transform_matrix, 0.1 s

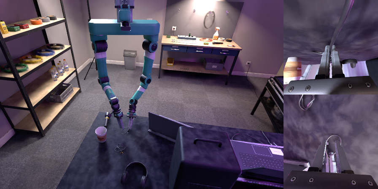R 282 -55 69, 33 22 -92, -74 -55 -40, 24. L 249 16 19, 68 -18 -70, 26 97 0, 4. Base. Camera 1301 -33 1097, -82 11 -56, 12 99 3
right matrix: 0.590 -0.736 0.333 0.282 -0.807 -0.546 0.224 -0.055 0.017 -0.401 -0.916 0.069; gripper: 0.024
left matrix: -0.682 0.257 0.685 0.249 0.179 0.966 -0.184 0.016 -0.709 -0.003 -0.705 0.019; gripper: 0.004
base: 0.000 0.000 0.000

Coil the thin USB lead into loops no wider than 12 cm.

right matrix: 0.890 -0.313 0.332 0.282 -0.396 -0.891 0.223 -0.055 0.226 -0.330 -0.917 0.069
left matrix: -0.682 0.258 0.684 0.248 0.180 0.966 -0.185 0.016 -0.709 -0.003 -0.706 0.019; gripper: 0.000
